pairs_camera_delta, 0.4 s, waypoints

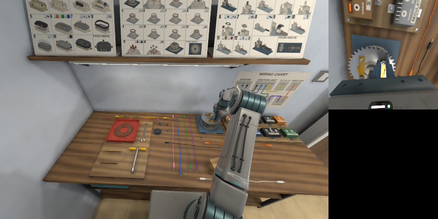R 406 78 914, 1 76 65, 17 64 -74, 12. Base. Head 2 41. Camera 761, 0 -75 -66

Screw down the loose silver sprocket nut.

position x=+0 y=+0 z=+0 rotation rx=+0.2 ry=+38.5 rz=+33.2 grip=-12 | base forward=+0 left=+0 turn_left=+0.0
